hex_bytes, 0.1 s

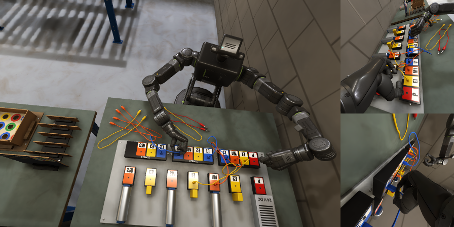R 118 854 209, 0 34 -94, 99 10 3, 0, tips 16 39 105, 19 53 107, 7 44 64, -9 40 58, -21 40 52. L 516 758 190, -12 96 24, 90 0 44, 12, tips 17 -27 107, 18 -66 108, 7 -44 74, -10 -40 66, -21 -39 59. Base. Camera 1742, 7 88 47, 100 -8 0

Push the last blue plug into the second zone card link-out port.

800800800800800800FEB80080080080080080080180D7ED7F58147EF8008008007FF7FE805800800800DE3800800800800800800800800800800800800800800800800800800
